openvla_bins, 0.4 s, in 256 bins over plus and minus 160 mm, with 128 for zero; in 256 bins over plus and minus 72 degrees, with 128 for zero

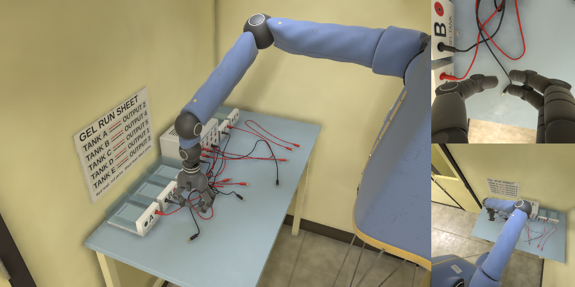R -80 241 1324, 2 83 55, 97 12 -22, 17, tips 0 -20 159, 15 19 160, -15 19 160. Base. Camera 1016, -2 -83 -55

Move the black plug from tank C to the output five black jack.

125 83 170 129 180 162 29 128 128 128 128 128 128 128 128 128 128 128 128
